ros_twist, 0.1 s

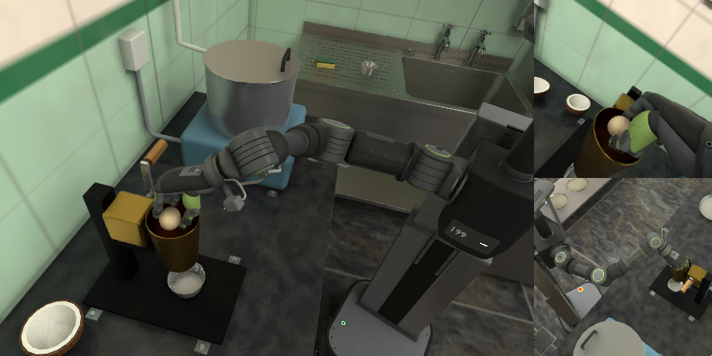R 566 -517 280, 26 -10 -96, 37 -91 20, 22, tips 17 23 113, 18 73 113, 6 50 63, -12 47 57, -26 45 52. Camera 817 -171 781, -63 -36 -69, -57 82 9

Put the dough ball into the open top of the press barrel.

twist: {linear: {x: 0.002, y: -0.002, z: -0.008}, angular: {x: 0.00, y: 0.00, z: 0.00}}
gripper: {position: 0.008}
thumb: {thumb_x: 0.000, thumb_y: 0.000, thumb_z: 0.000}
index: {index_x: 0.000, index_y: 0.000, index_z: 0.000}
middle: {middle_x: 0.000, middle_y: 0.000, middle_z: 0.016}
ring: {ring_x: 0.000, ring_y: 0.000, ring_z: 0.000}
little: {little_x: 0.000, little_y: 0.000, little_z: 0.000}
